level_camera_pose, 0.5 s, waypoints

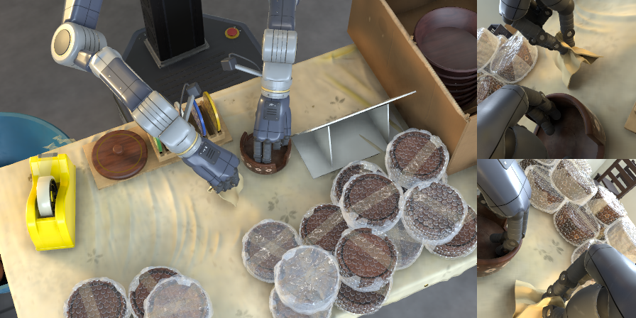R -54 1352 740, 7 100 -3, 92 -7 -39, 0, tips 15 35 124, 22 45 124, 6 46 125, -10 41 57, -21 40 52. L 32 1383 843, 0 100 -1, 14 1 99, 42, tips 15 -22 124, 21 -86 126, 4 -71 125, -10 -37 59, -21 -37 55. Camera 1408, -2 86 51, 100 2 0
R487838435507600497592493461000t500500500i500500500m500500500r500500500l500500500 L508846461500600499514501599042t500500500i500500500m500500500r500500500l500500500

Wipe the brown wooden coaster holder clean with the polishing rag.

R492827461528596491588471464000t504532485i496486493m498485491r500502498l500502498 L507846479500600501531499595066t501516501i500493499m499488501r500500501l501500500
